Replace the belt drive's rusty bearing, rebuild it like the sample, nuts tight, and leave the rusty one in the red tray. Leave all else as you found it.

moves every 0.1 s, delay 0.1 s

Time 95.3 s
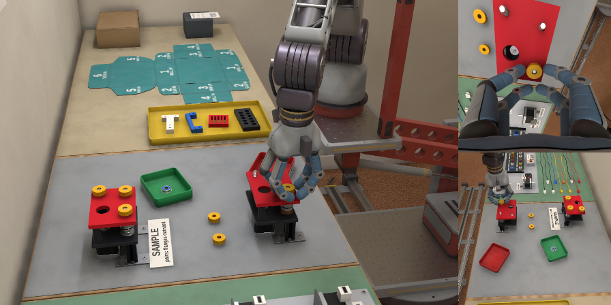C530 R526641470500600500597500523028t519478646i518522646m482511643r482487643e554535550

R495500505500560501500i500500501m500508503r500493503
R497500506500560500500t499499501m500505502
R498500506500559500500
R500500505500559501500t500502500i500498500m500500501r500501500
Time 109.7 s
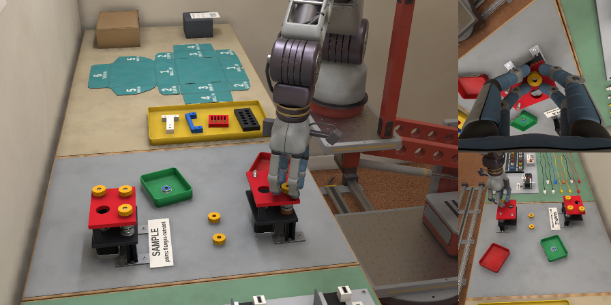C530 R526640474500600500456500410013t518486646i518514646m482515646r482485646e553533552

R500500500500561500500
R500500500500560500500
R500500500500560501500
R500499500500560501500
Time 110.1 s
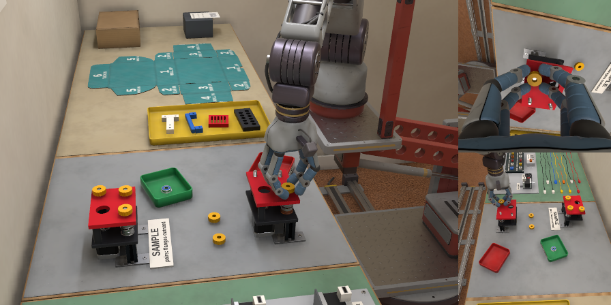C530 R525640474500600500403500477013t518486646i518514646m482515646r482485646e553533552

R500499500500560501500
R500500500500561500500
R500501500500561500500
R500500500500560501500
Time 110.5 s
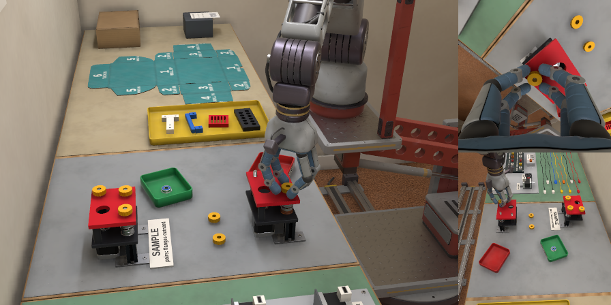C530 R526640474500600500421500561013t518486646i518514646m482515646r482485646e553533552

R500500500500560501500
R500500500500555501500t500502500i500497500m500497500r500503500
R500500500500547500500t500504500i500496500m500495500r500505500
R500500500500532500500i500496500
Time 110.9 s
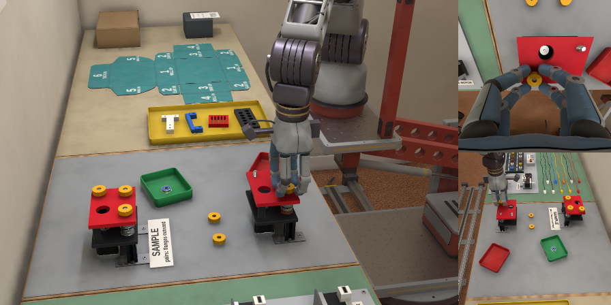C530 R525640474500600500492500600011t518487646i518513646m482514647r482486646e553533552

R500500500500515500500t500504500i500495500m500495500r500505500
Rt500504500i500495500m500495500r500505500
Ri500495500m500495500r500505500
Rt500499500i500495500m500495500r500505500
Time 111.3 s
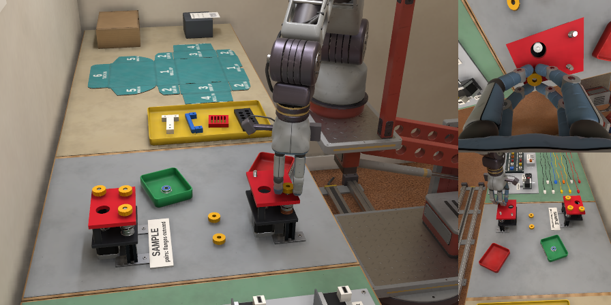C530 R526640474500600500513500599001t518491646i518508647m482508647r482492647e553533552

R500500500500492500500t500504498i500493497m500493497r500507497
R500500500500477500500t500510496i500487493m500486493r500513493
R500500500500461500500t500513494i500483490m500482490r500518490
R500500500500449500500i500484491
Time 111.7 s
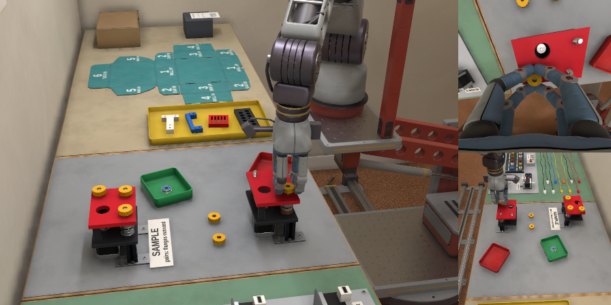C530 R526640474500600500490500600000t518493646i518505646m482506646r482494646e553533552

R500499500500442499500i500484492
R500499500500440499500t500511495i500483491m500483491r500518491
R500499500500440499500t500513494i500481490m500480489r500520489
R500499500500440500500t500514493i500479488m500478488r500522488
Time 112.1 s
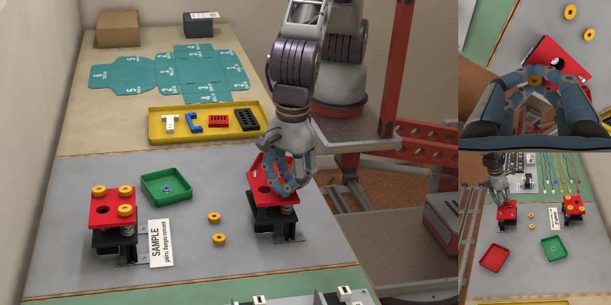C530 R526640474500600500420500559000t519494645i518505646m482505646r482494646e553533552

R500500500500439500500t500515492i500477487m500477487r500523487
R500499500500439499500
R500499500500440499500
R500499500500440499500
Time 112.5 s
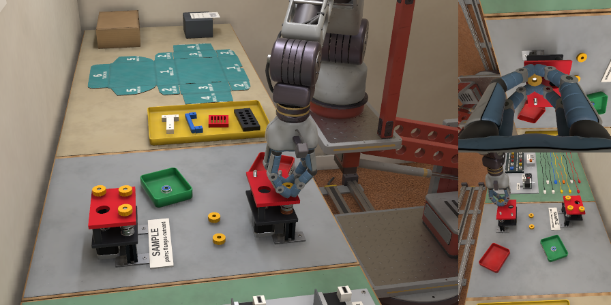C530 R525640474500600500403500475000t519495645i518505646m482505646r482494646e553533552

R500499500500439499500
R500500500500439499500
R500500500500440499500
R500500500500440499500
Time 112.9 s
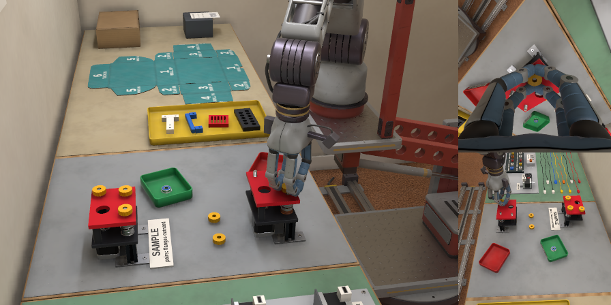C530 R525640474500600500458500409000t519495645i518505646m482505646r482494646e553533552

R500499500500440500500
R500499501499439500500
R500500501500439499500
R500500500500440499500
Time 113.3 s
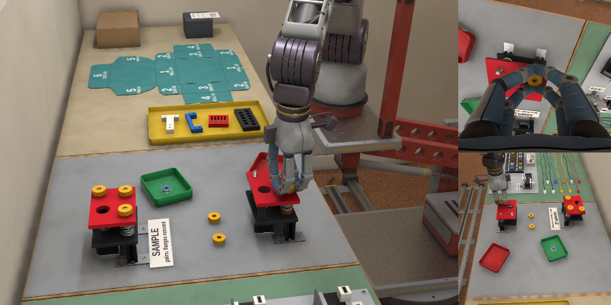C530 R525640474500600500544500410000t519496645i518503645m482505646r482494646e554533552

R500500500500440499500i500479488
R500499500500439499500
R500500500500439500500
R500500500500440500500
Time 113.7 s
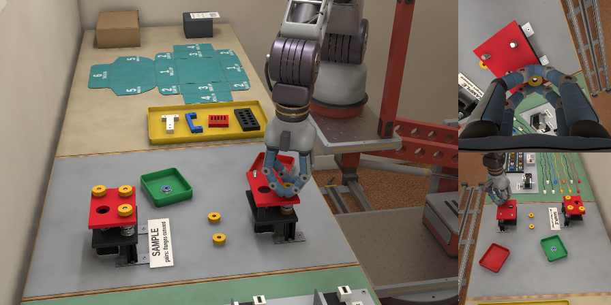C530 R525640474500600500597500477000t519497645i518504645m482505646r482494646e553533552

R500499500500440499500
R500500500500439499500
R500500500500444500500t499511495i500482490m500480489r500521489
R500500501500453500500t499502498i500493495m500492495r500510494
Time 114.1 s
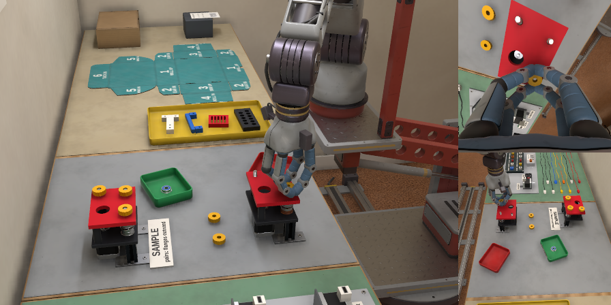C530 R525640474500600500580500560000t519497644i518504645m482505646r482494646e553533552

R500500501500468500500t500492501i500506500m500505499r500496499
R500500500500485500500t500489502i500511502m500510501r500491501
R500499500t500488503i500514503r500492501
Rt500494502i500512503m500508502r500493502
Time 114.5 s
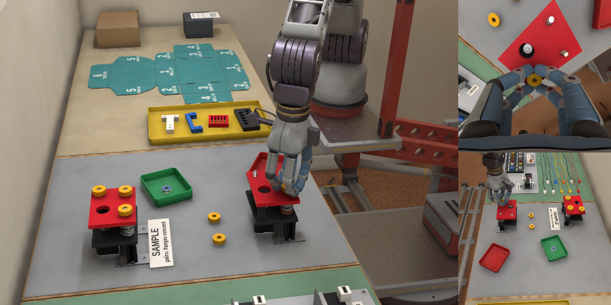C530 R525640474500600500552500586005t519488646i518509646m482510646r482489646e553533552

Ri500505501m500503501
R500500500500509500500t500501500i500500499m500501500r500499500
R500500500500523500500i500498500
R500500500500538500500i500498500
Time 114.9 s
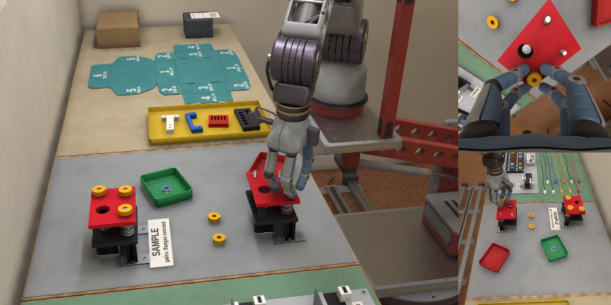C530 R525640474500600500556500583016t519485647i518516647m482515647r482485647e553533552

R500500500500550500500i500499500
R500501500500557501500
R500501500500560501500
R500500500500560501500t500497500i500503500m500503500r500497500
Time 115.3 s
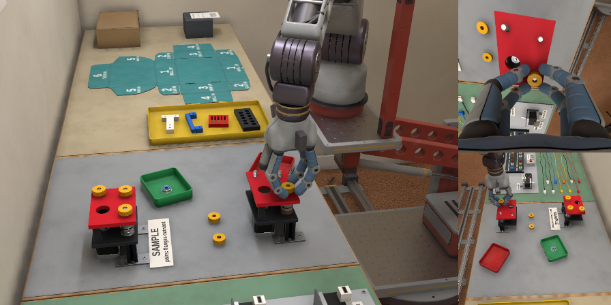C530 R525640474500600500598500519013t519486647i518515647m482515647r482485647e553533552

R500499500500560500500t500493500i500506500m500506500r500494500
R500500499500560500500t500492500i500508500m500508500r500493500
R499500499500560501500i500506500m500506500
R498500499500560501500
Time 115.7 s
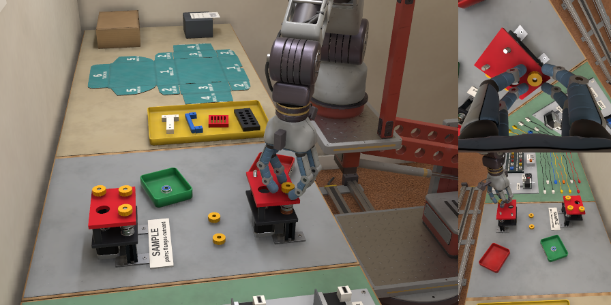C530 R525640474500600500577500436026t519479647i518520647m482520647r482480647e553533552

R497500500500560500500
R496501501500560500500r500499500
R496500503500560501500
R497500504500560501500
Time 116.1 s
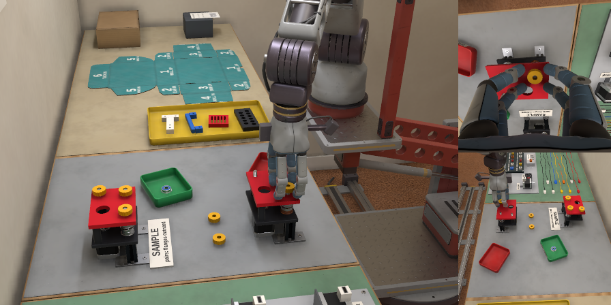C530 R524640474500600500500500400029t519477647i518523647m482523647r482478647e553533552

R498500506500560500500
R500500507500560500500
R502500507500560501500
R504500506500560501500
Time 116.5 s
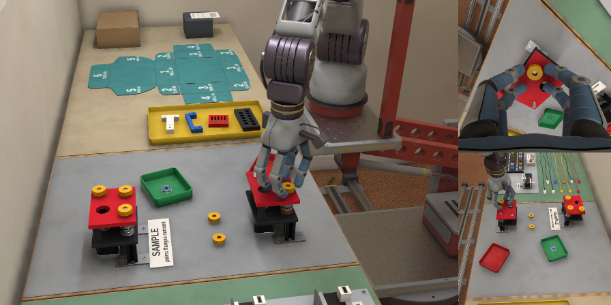C530 R523640477500600500423500436029t519477647i518523647m482523647r482477647e552532554

R506500505500559500500
R508500503500559500500
R509500500501560501500
R508500498501555501500t500505500i500496500m500496500r500504500
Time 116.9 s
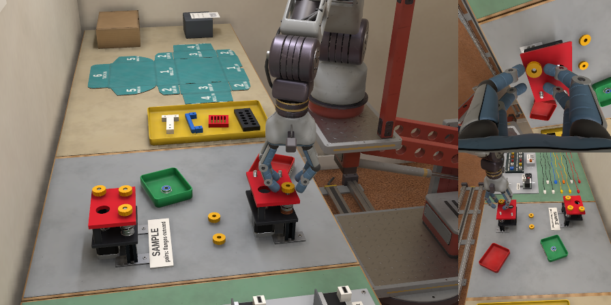C530 R526640478500600500400500507029t519477647i518523647m482523647r482477647e554531555

R506500497500546501500t500506500i500493500m500493500r500507500
R504500497500532500500t500506500m500490500r500505500
R502500498500515500500t500501499i500495500m500495500r500505500
R500500500500504500500i500500499m500495500r500505500
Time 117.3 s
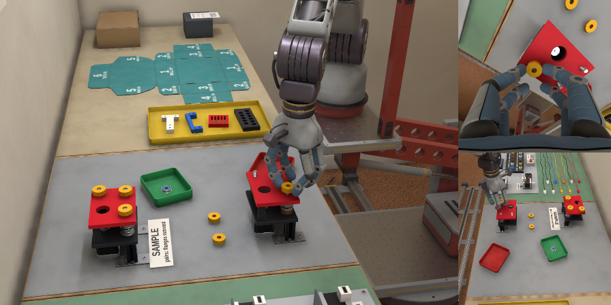C530 R529640477500600500428500569022t518481648i518519647m482516647r482483647e555531555

Rt500506498i500493498m500496498r500505498
R500500500t500513496i500486495m500489495r500511495
R499500500500492500500t500518494i500479492m500483492r500517492
R497500502500478500500i500479491
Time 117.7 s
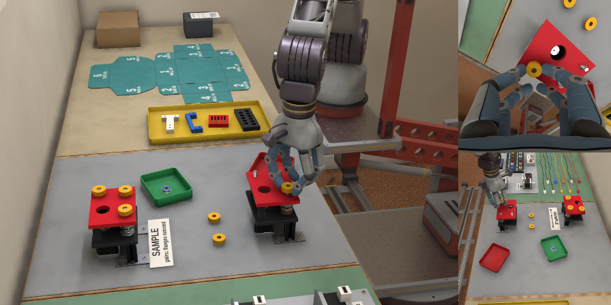C530 R529640477500600500428500569020t518482647i518518647m482508644r482491644e555531555

R495500503500462500500r500510496
R493500503500450499500r500509496
R491500502500444499500i500478491
R490500500500441499500t500515494
